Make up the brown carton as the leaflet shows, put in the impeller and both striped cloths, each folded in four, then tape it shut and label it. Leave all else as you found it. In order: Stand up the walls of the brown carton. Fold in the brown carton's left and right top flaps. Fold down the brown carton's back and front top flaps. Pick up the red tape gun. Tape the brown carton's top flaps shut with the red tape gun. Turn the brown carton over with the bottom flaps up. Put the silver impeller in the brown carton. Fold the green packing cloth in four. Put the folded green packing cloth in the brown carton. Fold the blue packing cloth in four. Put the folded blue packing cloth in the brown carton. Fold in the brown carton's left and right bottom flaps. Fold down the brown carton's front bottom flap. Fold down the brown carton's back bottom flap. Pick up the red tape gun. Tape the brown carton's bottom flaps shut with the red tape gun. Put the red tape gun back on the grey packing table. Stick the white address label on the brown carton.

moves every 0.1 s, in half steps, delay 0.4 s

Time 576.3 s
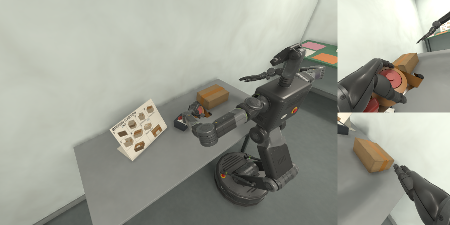C542 R679740586470595500416474547029t555604574i527643596m504653602r482645597l459625583e768677526 L543724487544580541487550415096t519506625i522400626m501391623r486391621l473396602e534668382

L486538428487482474500e514486478
L486540428487484474500
L486540428485484473500
Re499500502 L485540429485482473500e503484495
L486540428485482473500e498478503
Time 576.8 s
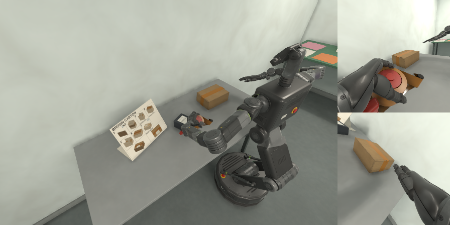C542 R679740586470595500416474547029t555604574i527643596m504653602r482645597l459625583e768677526 L540734469556573540511540409096t519506625i522400626m501391623r486391621l473396602e542669371

L487540429485482473500e488480514
L487536433487484474500e486486517
L492522457491490483500
L496510482
hold
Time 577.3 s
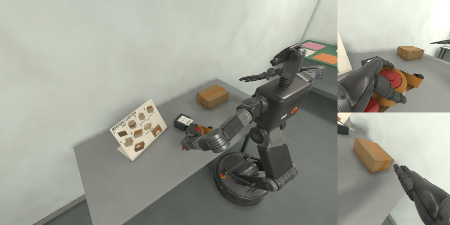C542 R679740586470595500416474547029t555604574i527643596m504653602r482645597l459625583e768677526 L537744450565563541533525409096t519506625i522400626m501391623r486391621l473396602e544665369

hold
hold
hold
hold
L498498503
hold
